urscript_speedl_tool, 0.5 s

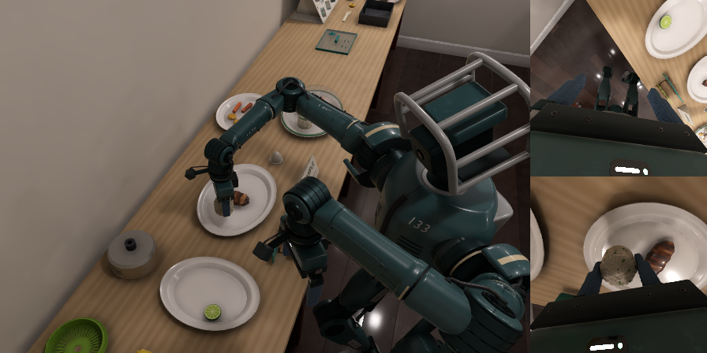R -121 965 887, 0 100 1, -28 -1 96, 55. L 68 722 484, 0 100 0, -33 0 94, 110. Base. Camera 1039, 0 69 72, 100 0 0

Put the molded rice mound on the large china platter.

speedl(in_tool([-0.014, 0.024, 0.029, 0.01, 0.00, -0.02]), a=5) # right
rq_move(133) # right
speedl(in_tool([0.000, 0.000, 0.000, 0.00, 0.00, 0.00]), a=5) # left
rq_move(0) # left
set_base([0.000, 0.000, 0.000])
